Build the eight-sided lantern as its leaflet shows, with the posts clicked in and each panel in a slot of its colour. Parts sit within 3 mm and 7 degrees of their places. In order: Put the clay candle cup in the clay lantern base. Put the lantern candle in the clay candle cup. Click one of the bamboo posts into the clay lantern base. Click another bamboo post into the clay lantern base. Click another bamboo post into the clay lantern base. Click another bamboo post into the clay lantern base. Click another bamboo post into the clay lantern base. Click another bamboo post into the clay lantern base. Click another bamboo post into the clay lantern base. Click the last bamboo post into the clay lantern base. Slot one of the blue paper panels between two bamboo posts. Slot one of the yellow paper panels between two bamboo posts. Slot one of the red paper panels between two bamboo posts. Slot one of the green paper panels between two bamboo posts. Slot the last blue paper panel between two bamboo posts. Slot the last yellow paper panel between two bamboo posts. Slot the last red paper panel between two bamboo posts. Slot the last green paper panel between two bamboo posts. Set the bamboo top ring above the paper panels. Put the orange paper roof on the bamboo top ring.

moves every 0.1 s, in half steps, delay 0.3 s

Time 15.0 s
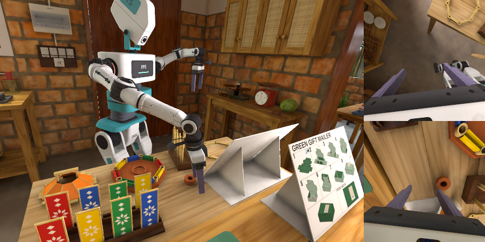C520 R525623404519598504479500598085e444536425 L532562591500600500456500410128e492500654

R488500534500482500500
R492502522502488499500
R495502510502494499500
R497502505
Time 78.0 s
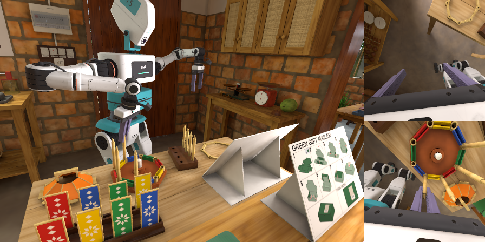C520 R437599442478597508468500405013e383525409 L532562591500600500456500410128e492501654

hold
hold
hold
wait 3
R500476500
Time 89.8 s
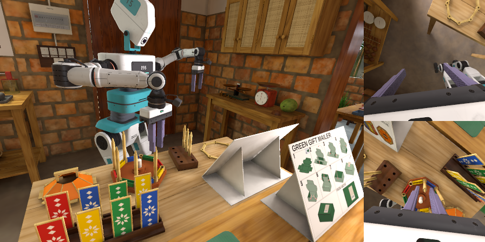C520 R481585410500600500443500418034e406521408 L532562591500600500456500410128e492501654

R556504572504514505500
R563508582504514505500e582488523
R567508587503516503500e584490529
R567506587503516503500
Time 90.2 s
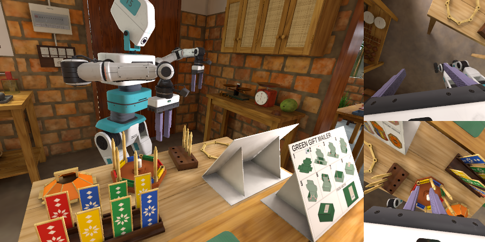C520 R492582424497600503436500423034e417519411 L532562591500600500456500410128e492501654

R565508586504516505500
R565508586505516503500
R563508582505514503500
R552506567503512501500
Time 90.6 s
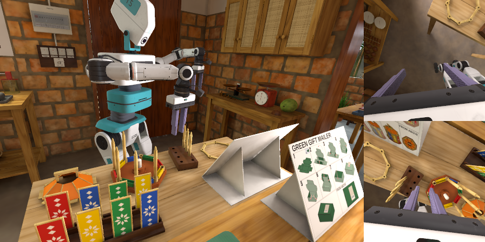C520 R505584442494600505428499431034e436518419 L532562591500600500456500410128e492501654

R538506550503508501500
R523504530502506499500
R514502516
R506500506
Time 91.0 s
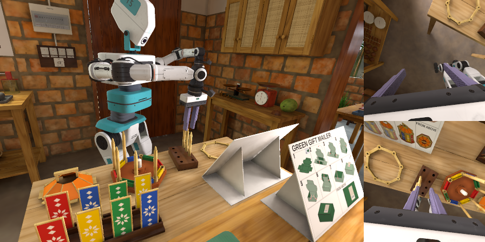C520 R517585458492599509422499438034e450519429 L532562591500600500456500410128e492501654

R503500501502500499500
R500500500
hold
hold
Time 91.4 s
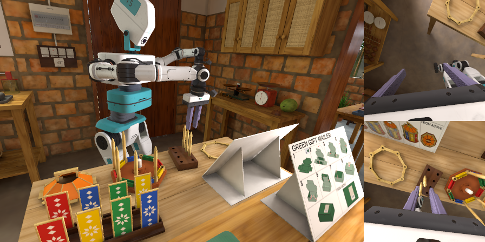C520 R518585459493599509421500439034e451519430 L532562591500600500456500410128e492501654

hold
R500522500
R498546501
R498562501
R500568500
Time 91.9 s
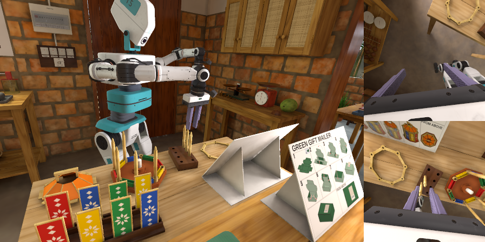C520 R518586459493599510421500439034e451520430 L532562591500600500456500410128e492501654

R500556500
R500536500
R500516500
hold
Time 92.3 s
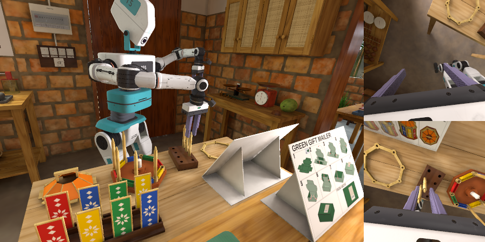C520 R518601459492599510421500439034e451527430 L532562591500600500456500410128e492501654

hold
R500500500500500500466
hold
hold
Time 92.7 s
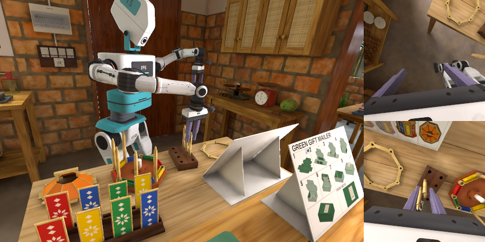C520 R518603459493599510421500439034e451528430 L532562591500600500456500410128e492501654

hold
hold
hold
hold
hold
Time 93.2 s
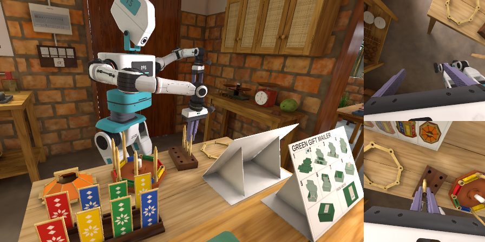C520 R518603459493599510421500439013e451528430 L532562591500600500456500410128e492501654

R500478500
R500454500
R497440499
R494438500
R472448497
R443462494
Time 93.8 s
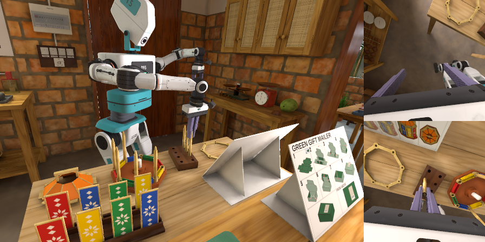C520 R517594459493599510421500439013e451524429 L532562591500600500456500410128e492501654

R416476490500498500500e435480452
R399486490501496502500
R391496490
R391500488501498502500
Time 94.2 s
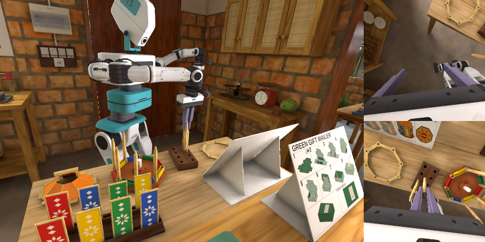C520 R503585458494599509422501438013e441519422 L532562591500600500456500410128e492501654

R391504488501496502500
R391508488
R393510490501498504500
R399514490
